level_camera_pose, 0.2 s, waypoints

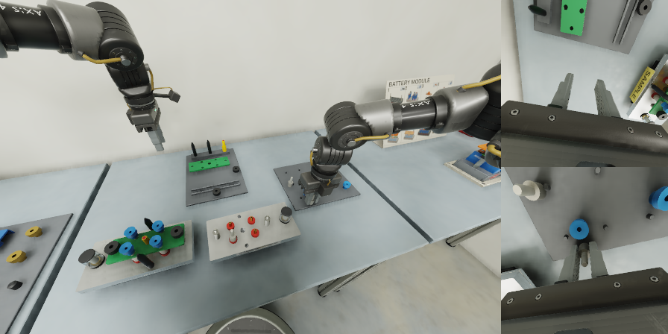R 206 467 338, 0 100 0, 97 0 24, 17. L -289 309 443, 0 100 0, 27 0 -96, 36. Base. Head 1 43. Camera 1352, 0 68 73, 100 0 0
R552617334500600500597500524017 L428577361500600500527500404036 B500500500 E500500

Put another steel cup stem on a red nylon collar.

R551613334500600500597500524000 E499500
